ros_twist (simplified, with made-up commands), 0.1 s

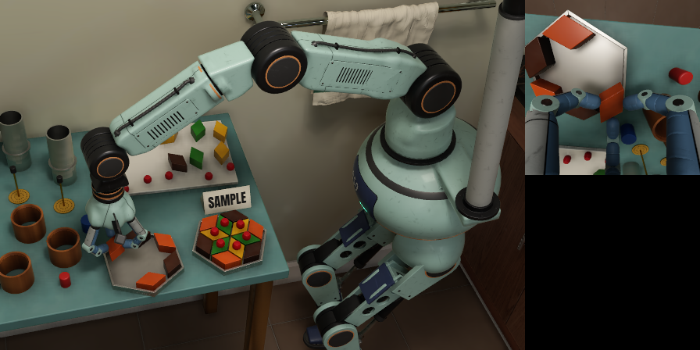R 628 117 52, 0 0 -100, 92 -38 0, 31, tips 0 -26 133, 20 12 132, -19 12 132. Base. Camera 638 1125 1248, -21 -68 -70, -97 22 8

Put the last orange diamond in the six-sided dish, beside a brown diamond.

twist: {linear: {x: 0.000, y: 0.000, z: 0.000}, angular: {x: 0.00, y: 0.00, z: 0.00}}
gripper: {position: 0.016}
thumb: {thumb_x: 0.000, thumb_y: 0.008, thumb_z: -0.012}
index: {index_x: 0.000, index_y: 0.000, index_z: 0.000}
middle: {middle_x: -0.011, middle_y: -0.001, middle_z: 0.001}
cmd_vel: {linear: {x: 0.000, y: 0.000}, angular: {z: 0.00}}
